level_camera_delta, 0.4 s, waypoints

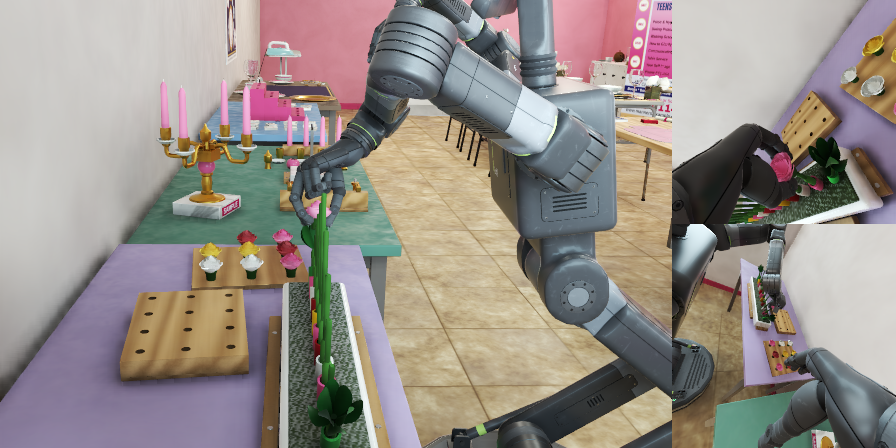R 146 105 1585, 0 100 0, -53 0 -85, 96, tips 15 -12 123, 21 106 124, 4 106 125, -13 107 122, -28 104 102. L -24 321 1085, -3 91 -42, 97 13 20, 21, tips 15 -26 124, 24 -64 126, 6 -60 125, -10 -42 58, -22 -41 53. Base. Camera 501, 1 29 96, 100 -3 0

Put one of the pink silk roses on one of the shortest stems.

R500500500500500500500 L499507499495498495485t501494499i499505499m500502500r500500500l501501501 B500500500
